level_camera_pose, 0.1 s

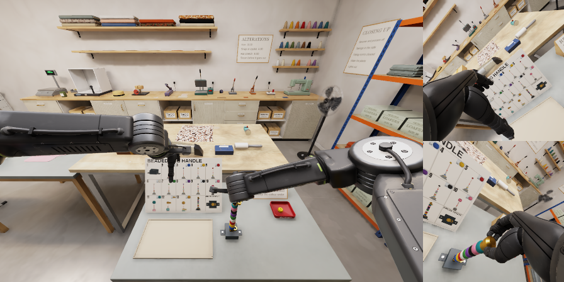R 95 485 366, 0 100 0, 32 0 95, 18, tips 12 24 104, 21 54 105, 5 55 105, -9 36 47, -19 35 42. L -122 313 354, 0 100 0, 2 0 -100, 81, tips 13 10 103, 18 -89 104, 3 -90 105, -11 -90 102, -24 -88 86. Base. Camera 737, 0 51 86, 100 0 0
R524621341500600500532500595018t500500500i500500500m500500500r500500500l500500500 L469578339500600500502500400081t500500500i500500500m500500500r500500500l500500500 B500500500

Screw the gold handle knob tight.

R524621342500600500531500595003t509519493i497491497m500490496 L470578339500600500502500400081
